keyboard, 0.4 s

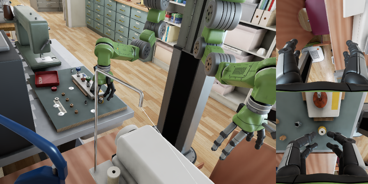R -110 564 841, 0 100 0, 80 0 61, 27, tips 18 -21 147, 18 21 146, -18 21 146, -18 -21 147. L 366 444 458, 0 100 0, -93 0 -38, 126, tips 18 74 147, 18 -74 147, -18 -74 147, -18 74 147. Base. Camera 625, 6 52 85, 99 -12 0

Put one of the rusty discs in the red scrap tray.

R> a1 r1 z3 thumb 0 -2 1 index 0 3 1 middle 0 3 1 ring 0 -4 2
